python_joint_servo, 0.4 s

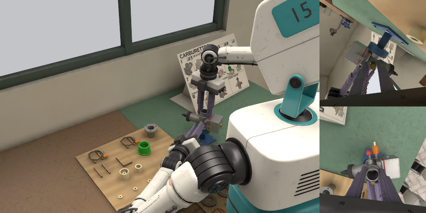R joints 103 6 -106 63 -72 83 -61, 544 -24 142, 0 0 -100, -91 -42 0, 34. L joints 16 39 -49 108 -136 -2 -146, 512 16 100, 67 -74 0, 57 51 -65, 22. Torso joints 388. Base. Camera -437 557 914, 78 -30 -55, -36 -93 1
right.servo_j([1.805, 0.107, -1.851, 1.106, -1.251, 1.454, -1.059])
right.gripper.move(0.034)
left.servo_j([0.277, 0.678, -0.847, 1.879, -2.382, -0.035, -2.548])
left.gripper.move(0.022)
torso.move(0.388)
base.move(0.000, 0.000, 0.000)

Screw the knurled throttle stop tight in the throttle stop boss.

right.servo_j([1.805, 0.108, -1.850, 1.106, -1.249, 1.453, -1.059])
right.gripper.move(0.000)
left.servo_j([0.298, 0.695, -0.869, 1.882, -2.121, -0.039, -2.275])
